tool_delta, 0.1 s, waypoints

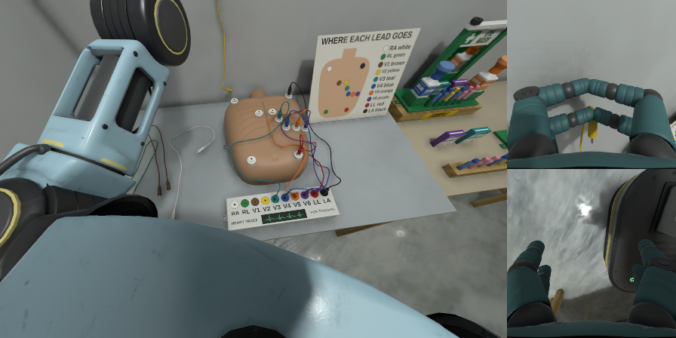R 239 929 -259, -2 100 -5, -96 0 28, 112, tips 19 -66 131, 19 66 131, -19 66 131, -19 -66 131. L -61 -102 658, 34 14 93, 94 0 -35, 0, tips 19 2 108, 19 -7 111, -19 -4 106, -19 9 105. Base. Head 20 62. Camera 1357, 0 88 47, 100 0 0

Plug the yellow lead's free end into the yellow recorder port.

R500500500499500500500t500500500i500500500m500500500r500500500 L515460461506496499501t500486486i500523475m500515484r500486487 B500500500 E499500
